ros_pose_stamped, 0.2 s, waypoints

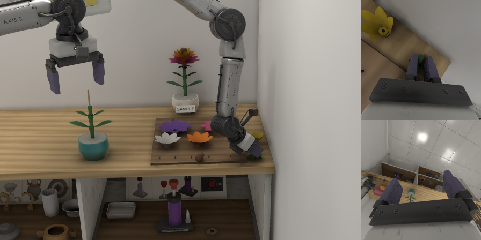R 505 -138 493, 0 0 -100, 0 -100 0, 94. L 263 563 29, 4 71 -71, 100 -4 1, 17. Base. Camera 1715 -580 927, -80 46 -39, 52 86 -3
right_pose: {position: {x: 0.5053, y: -0.1384, z: 0.4925}, orientation: {x: -1.000, y: 0.000, z: 0.000, w: 0.000}}
right_gripper: {position: 0.0940}
left_pose: {position: {x: 0.2629, y: 0.5632, z: 0.0287}, orientation: {x: -0.667, y: -0.639, z: -0.279, w: 0.262}}
left_gripper: {position: 0.0175}
base: {forward: 0.0000, left: 0.0000, turn_left: 0.000}

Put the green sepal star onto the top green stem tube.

right_pose: {position: {x: 0.5052, y: -0.1387, z: 0.4925}, orientation: {x: -1.000, y: 0.000, z: 0.000, w: 0.000}}
left_pose: {position: {x: 0.2626, y: 0.5623, z: 0.0287}, orientation: {x: -0.667, y: -0.639, z: -0.279, w: 0.262}}
left_gripper: {position: 0.0002}
